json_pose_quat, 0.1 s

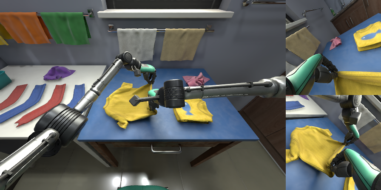R 471 -45 833, 0 1 -100, 98 19 1, 0, tips 14 47 123, 19 60 125, 3 54 126, -13 52 121, -28 54 109. L 668 -49 831, 9 -18 -98, -42 89 -20, 0, tips 16 -41 125, 22 -54 127, 7 -52 126, -12 -47 122, -28 -49 109. Base. Head 0 33. Camera 183 0 1216, 70 0 -71, 0 -100 0
{"right": {"position": [0.471, -0.045, 0.833], "rotation": [0.002, -0.637, -0.771, -0.006], "gripper": 0.000, "thumb": [0.014, 0.047, 0.123], "index": [0.019, 0.060, 0.125], "middle": [0.003, 0.054, 0.126], "ring": [-0.013, 0.052, 0.121], "little": [-0.028, 0.054, 0.109]}, "left": {"position": [0.668, -0.049, 0.831], "rotation": [0.022, -0.217, 0.971, -0.099], "gripper": 0.000, "thumb": [0.016, -0.041, 0.125], "index": [0.022, -0.054, 0.127], "middle": [0.007, -0.052, 0.126], "ring": [-0.012, -0.047, 0.122], "little": [-0.028, -0.049, 0.109]}, "base": [0.000, 0.000, 0.000], "head": [-0.001, 0.577]}

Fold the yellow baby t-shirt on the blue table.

{"right": {"position": [0.471, -0.061, 0.818], "rotation": [0.003, -0.644, -0.765, 0.000], "thumb": [0.020, 0.079, 0.104], "index": [0.020, 0.041, 0.117], "middle": [0.005, 0.043, 0.120]}, "left": {"position": [0.669, -0.065, 0.817], "rotation": [0.022, -0.213, 0.972, -0.099], "thumb": [0.020, -0.079, 0.103], "index": [0.019, -0.030, 0.115], "middle": [0.005, -0.041, 0.120], "little": [-0.028, -0.050, 0.109]}}
